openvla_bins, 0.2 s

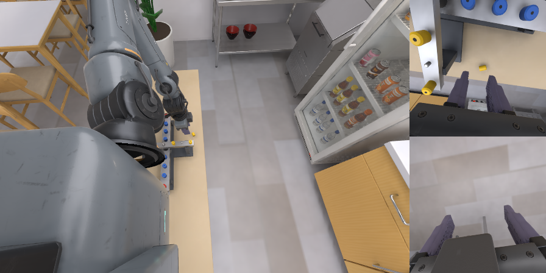R 377 531 553, 21 40 89, 9 90 -42, 94. L -87 -39 827, 14 42 90, -4 -90 43, 34. Base. Head 85 65. Camera 1691, 0 -43 -90

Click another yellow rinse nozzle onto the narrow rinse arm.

128 128 128 128 128 128 255 132 127 136 128 151 177 92 128 128 128 128 128
